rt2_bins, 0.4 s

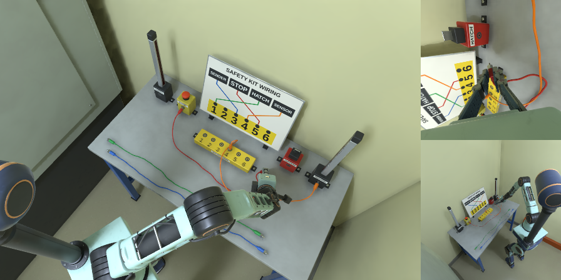R 649 17 933, 52 46 -72, -48 -54 -69, 13. Base. Camera 197 -212 2088, 28 37 -89, 81 -58 1

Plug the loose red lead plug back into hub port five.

0 124 144 133 152 155 82 255 128 128 128
